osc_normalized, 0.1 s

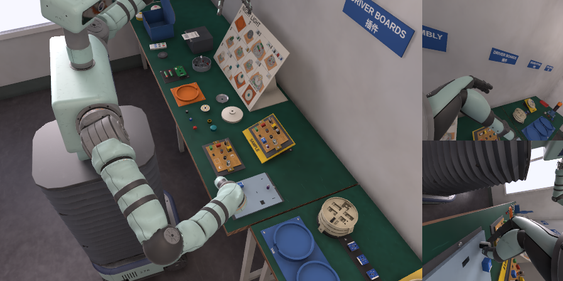R 393 -264 29, 48 23 -85, -35 94 5, 2, tips 13 28 104, 13 49 105, 6 37 60. L 522 78 495, -9 -89 -44, -100 10 1, 81, tips 13 10 103, 18 -89 104, 3 -89 105. Base. Camera 142 -865 1056, 19 62 -76, 95 -31 -1

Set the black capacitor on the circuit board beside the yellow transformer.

[0.000, 0.000, 0.025, 0.000, 0.000, 0.000, 1.00, 0.000, 0.000, 0.000, 0.000, 0.000, 0.000, 0.000, 0.000, 0.000, 0.000, 0.000, 0.000, 0.000, 0.000, 0.000, -1.00, 0.000, 0.000, 0.000, 0.000, 0.000, 0.000, 0.000, 0.000, 0.000, 0.000, 0.000, 0.000]
